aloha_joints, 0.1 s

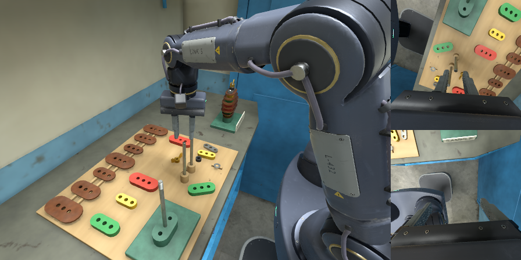R joints -3 -30 -3 113 -22 97 -2, 199 -321 288, 0 0 -100, 0 -100 0, 110. L joints -19 29 8 84 -22 77 -38, 472 86 202, 0 0 -100, 94 33 0, 30. Torso joints 500. Base. Camera 250 502 534, 34 -76 -56, -91 -42 2
[-0.329, 0.512, 0.137, 1.470, -0.388, 1.345, -0.658, 0.28, -0.057, -0.532, -0.045, 1.970, -0.376, 1.701, -0.031, 1.00, 0.500, 0.000, 0.000, 0.000]

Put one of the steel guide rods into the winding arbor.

[-0.314, 0.535, 0.129, 1.528, -0.401, 1.261, -0.645, 0.28, -0.057, -0.531, -0.045, 1.970, -0.376, 1.701, -0.030, 1.00, 0.500, 0.000, 0.000, 0.000]
